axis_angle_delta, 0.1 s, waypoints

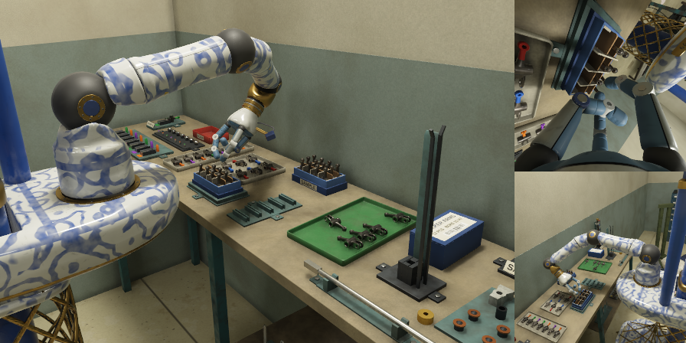R 454 187 91, -69 -4 -73, -73 1 69, 25, tips 0 28 101, 15 8 145, -15 7 145. Base. Camera -178 -898 539, 53 77 -37, 81 -58 -4

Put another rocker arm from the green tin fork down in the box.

position: 2.1 -3.9 1.0; rotation: -0.62 -0.65 -0.45 12.3; gripper: 2.4; thumb: 0.0 0.0 -0.1; index: -0.2 0.0 0.1; middle: 0.1 0.0 0.1
base: 0.0 0.1 0.0
